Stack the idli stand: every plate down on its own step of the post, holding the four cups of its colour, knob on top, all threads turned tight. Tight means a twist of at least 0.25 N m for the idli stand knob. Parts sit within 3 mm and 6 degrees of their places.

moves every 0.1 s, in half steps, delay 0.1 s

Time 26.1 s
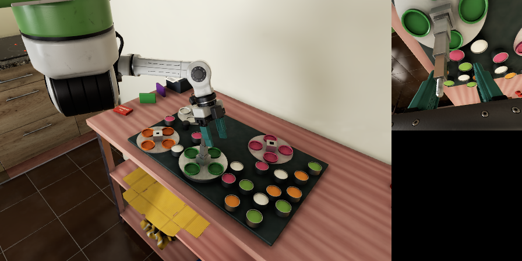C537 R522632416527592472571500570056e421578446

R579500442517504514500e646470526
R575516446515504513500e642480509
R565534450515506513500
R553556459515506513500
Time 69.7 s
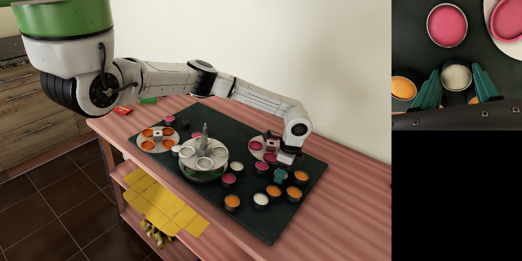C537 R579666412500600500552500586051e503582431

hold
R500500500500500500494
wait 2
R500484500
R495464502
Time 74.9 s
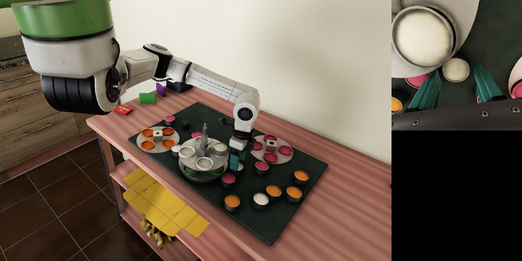C537 R540660420500600500552500586056e467576449

R501528498498500499486
R500518500
R499510502
hold
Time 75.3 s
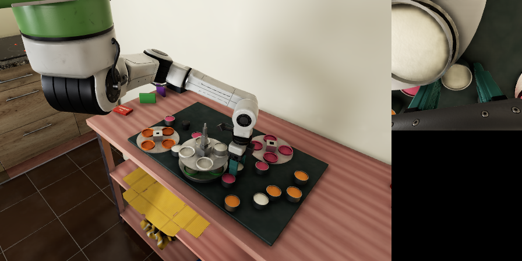C537 R540665420500600500552500586056e467580448

hold
hold
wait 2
R499498497500500500494
hold
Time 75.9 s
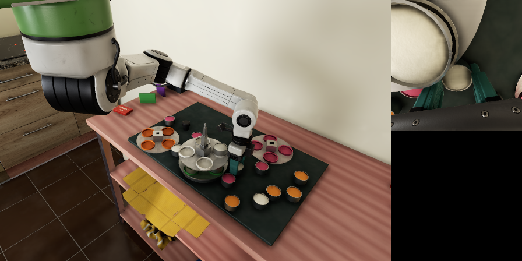C537 R540666420500600500552500586046e467581448

R500500500
hold
R500496500
R504484498
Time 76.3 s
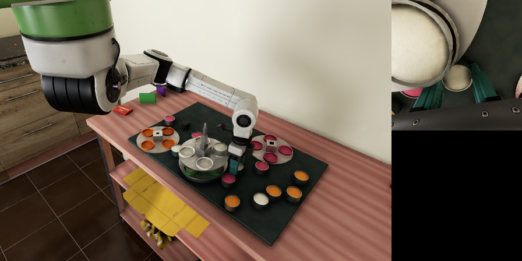C537 R540666420500600500552500586046e467581448

R508468498e509476505
R511442493502502501500
R510418487500504500500
R494414474500506500500
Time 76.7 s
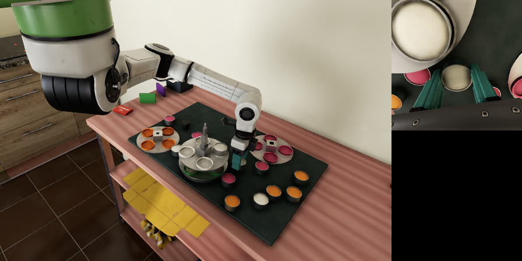C537 R542656419500600500553500585046e468576449

R475424467500508500500
R453438457500510500500e478460510
R434452451499510502500e469466510
R420468455499510502500e452476512
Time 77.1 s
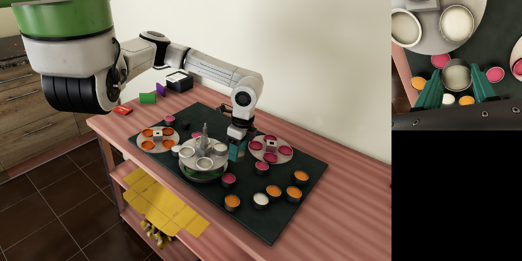C537 R535641412501600500558499582046e466567451

R415484468499508502500e441486510
R413504492500508500500
R418520511500508500500
R439522518499508502500
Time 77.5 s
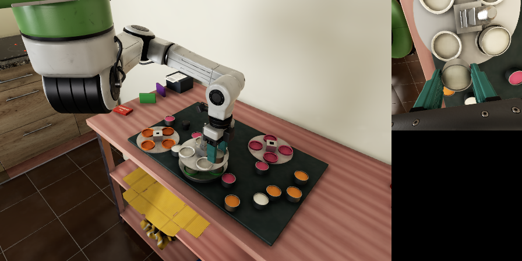C537 R520639406500600500562499578046e453564453

R465518517499506502500
R484510512
hold
R500500500
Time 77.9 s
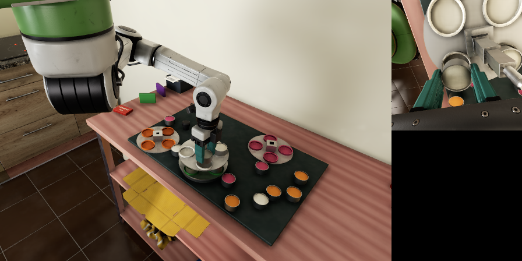C537 R510643410500600500566500575046e443565453

hold
R500502500
R498510499
R499518497
R499522497
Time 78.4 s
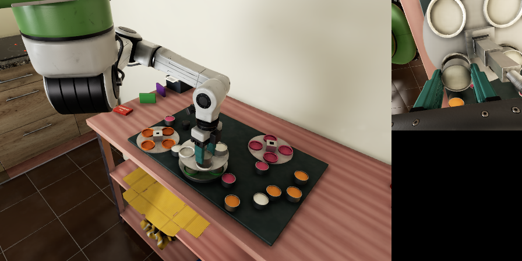C537 R510644410500600500566500576046e443565453

R500520500
R502514501
R500508500500500500510
hold
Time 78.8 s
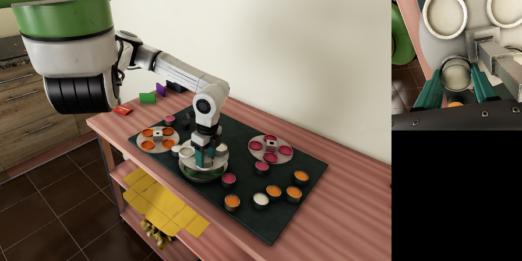C537 R510648410500600500566500576046e443568453

hold
hold
hold
hold
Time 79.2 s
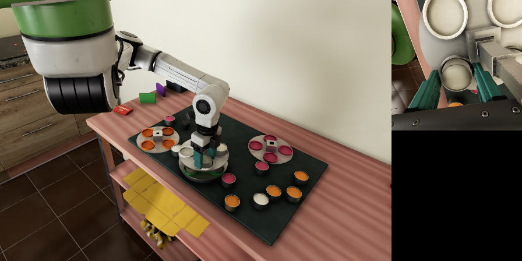C537 R510648410500600500566500575056e443568453

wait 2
R500486500
R505472496
R524470486500492500500e530486503
R547478474501482498500e559496501
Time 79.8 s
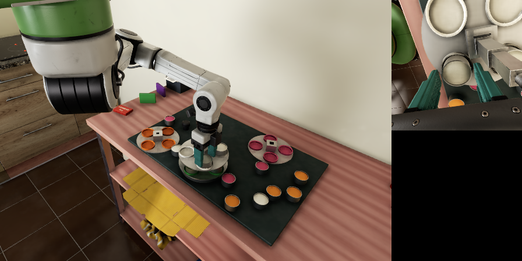C537 R511645409500600500565500576056e443567453

R571490460500474500500
R588500451500466500500
R594510448500464500500
R592518447500464500500e609534470
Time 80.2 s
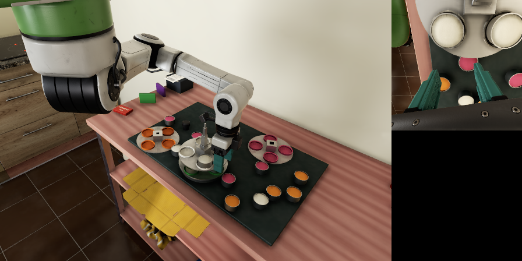C537 R527643400500600500548500588056e461569452

R590526447500464500500e604534463
R589536449501464498500e596538456
R581546454501462498500e581542454
R571550460501464498500e567542455
